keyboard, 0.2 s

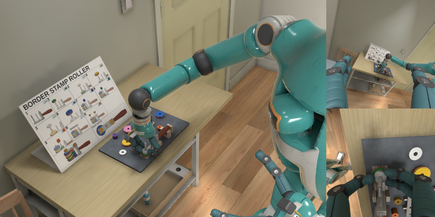R -112 969 982, 1 100 1, -81 0 58, 18, tips 0 -20 130, 12 15 131, -12 16 131. L 124 601 501, -69 7 72, 63 -43 65, 126, tips 0 75 145, 12 -74 147, -12 -74 147. Base. Camera 993, -3 62 78, 100 5 0

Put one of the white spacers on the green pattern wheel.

R> x15 thumb 0 -1 1 index 0 1 1 middle 0 1 1
